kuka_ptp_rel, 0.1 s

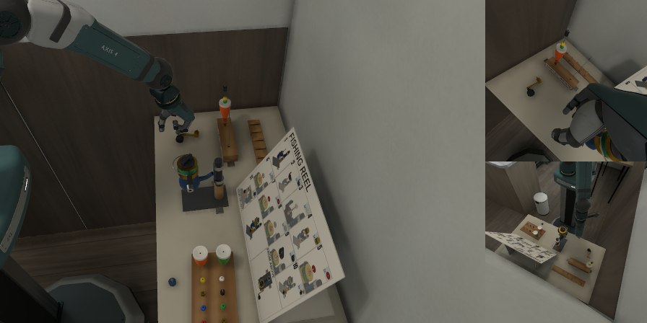R joints -36 38 101 28 31, 469 336 186, -45 6 -89, 89 14 -44, 21, tips 15 22 124, 15 72 125, 6 44 75. Torso joints 737. Base. Camera 556 -442 973, 11 63 -77, 99 -12 4

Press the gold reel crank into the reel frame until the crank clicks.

PTP_REL {A1 -1.42, A2 4.82, A3 -6.81, A4 4.48, A5 4.09}
GRIP(21.3)
